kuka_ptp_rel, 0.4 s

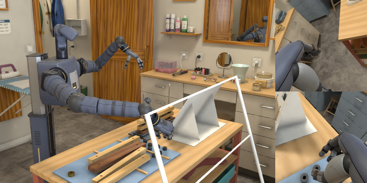R joints 79 48 -82 53 115 -52 -8, 698 -343 82, -7 43 -90, 99 16 0, 19, tips 15 23 124, 15 70 125, 6 43 74, -10 40 66, -22 39 60. L joints 15 78 26 116 81 -98 20, 419 446 278, 0 0 -100, -100 0 0, 96, tips 15 12 123, 21 -106 124, 4 -106 125, -13 -107 122, -28 -104 102. Torso joints 676. Base. Camera 760 -1720 687, -14 96 -26, 99 14 0

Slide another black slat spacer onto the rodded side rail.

R: PTP_REL {A1 -3.73, A2 -2.36, A3 2.07, A4 -4.74, A5 1.53, A6 0.75, A7 -5.10}
R: GRIP(19.0)
L: PTP_REL {A1 0.04, A2 0.19, A3 -0.30, A4 -0.11, A5 0.05, A6 0.26, A7 0.03}
